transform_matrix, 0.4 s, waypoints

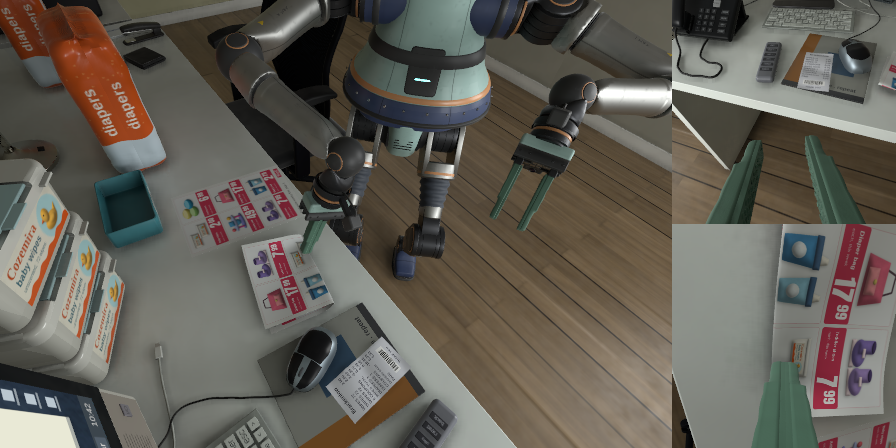R 516 -183 31, 19 -26 -95, 52 -79 32, 0. L 494 166 188, 73 -29 -61, -37 -93 -1, 35. Camera 944 -69 645, -63 -8 -77, -18 98 4
right matrix: 0.834 0.519 0.187 0.516 0.551 -0.793 -0.260 -0.183 0.014 0.321 -0.947 0.031; gripper: 0.000
left matrix: 0.567 -0.374 0.734 0.494 -0.238 -0.927 -0.288 0.166 0.789 -0.011 -0.615 0.188; gripper: 0.035

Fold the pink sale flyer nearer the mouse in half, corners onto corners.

right matrix: 0.836 0.519 0.180 0.496 0.549 -0.794 -0.262 -0.197 0.007 0.317 -0.948 0.009
left matrix: 0.567 -0.373 0.734 0.494 -0.238 -0.928 -0.288 0.166 0.788 -0.012 -0.615 0.188
